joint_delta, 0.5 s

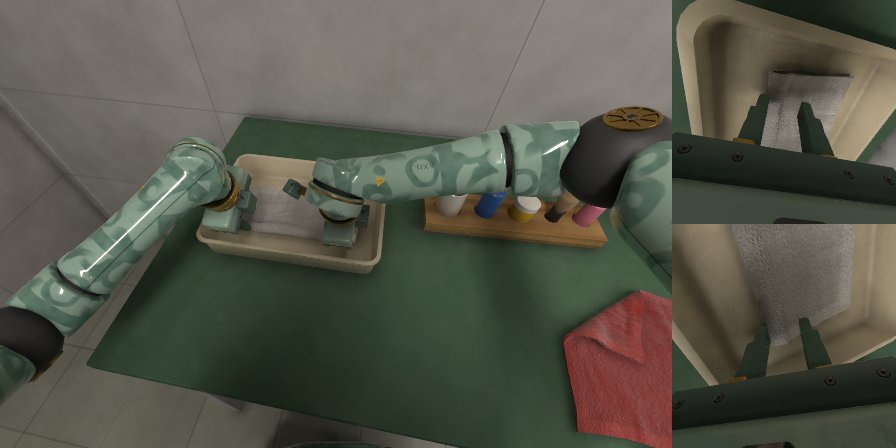R joints 92 10 -108 92 -146 88 -15, 519 -16 849, 37 -6 -93, 91 -16 37, 34. L joints 45 29 -41 101 70 -110 -22, 551 182 849, 37 -7 -93, 91 -16 38, 34. Torso joints 302. Base. Head 0 52. Camera 156 0 1331, 62 0 -79, 0 -100 0

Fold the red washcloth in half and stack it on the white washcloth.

R555633570569641562470500 L585609480614832278709500 B500500500 E500500
